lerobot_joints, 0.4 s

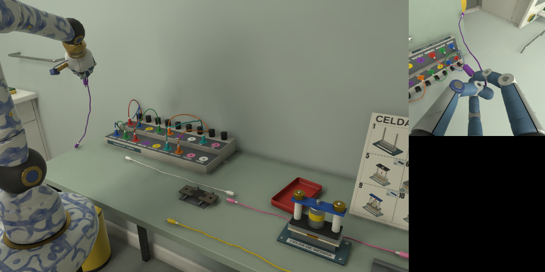R joints 2 -8 21 115 46 37 -60, 471 258 356, 47 58 -66, 42 51 75, 8, tips 0 21 117, 7 -2 141, -8 -3 141. Torso joints 537. Base. Camera -262 -752 626, 75 52 -41, 55 -83 -5
{"j1.pos": 2.1, "j2.pos": -7.8, "j3.pos": 20.8, "j4.pos": 115.1, "j5.pos": 46.1, "j6.pos": 37.0, "j7.pos": -59.8, "grip.pos": 6, "thumb_x.pos": 0.0, "thumb_y.pos": 21.0, "thumb_z.pos": 117.3, "index_x.pos": 6.6, "index_y.pos": -1.7, "index_z.pos": 140.7, "middle_x.pos": -8.0, "middle_y.pos": -3.1, "middle_z.pos": 141.3, "t1.pos": 537.2, "forward.pos": 0.0, "left.pos": 0.0, "turn_left.pos": 0.0}

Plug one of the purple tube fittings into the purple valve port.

{"j1.pos": 5.1, "j2.pos": 3.5, "j3.pos": 14.6, "j4.pos": 112.8, "j5.pos": 54.1, "j6.pos": 36.6, "j7.pos": -78.2, "grip.pos": 6, "thumb_x.pos": 0.0, "thumb_y.pos": 21.6, "thumb_z.pos": 117.1, "index_x.pos": -8.0, "index_y.pos": -4.0, "index_z.pos": 131.6, "middle_x.pos": 7.0, "middle_y.pos": -3.2, "middle_z.pos": 133.2, "t1.pos": 537.2, "forward.pos": 0.0, "left.pos": 0.0, "turn_left.pos": 0.0}
